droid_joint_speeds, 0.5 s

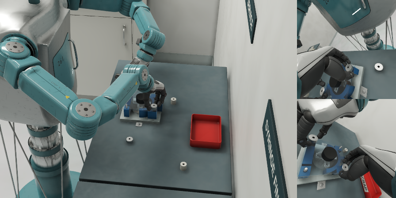R joints 75 34 -83 107 59 -56 23, 469 -41 71, -1 0 -100, 61 79 -1, 28, tips 15 25 124, 24 69 126, 7 69 125. L joints 80 29 -88 97 111 -72 -70, 369 46 72, 0 0 -100, 67 74 0, 28, tips 15 -25 125, 24 -68 126, 7 -69 125. Torso joints 343. Base. Camera 600 -1296 1062, -9 79 -61, 99 12 0

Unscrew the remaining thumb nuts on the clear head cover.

[-0.21, -0.19, 0.16, 0.17, -0.69, -0.72, 1.11, 0.71, 0.000, 0.000, 0.000, 0.000, 0.000, 0.000, 0.000, 0.000, 0.000, 0.03, -0.34, -0.01, -0.37, 0.08, -0.59, -0.82, 0.71, 0.000, 0.000, 0.000, 0.000, 0.000, 0.000, 0.000, 0.000, 0.000, 0.001, 0.000, 0.000, 0.000]
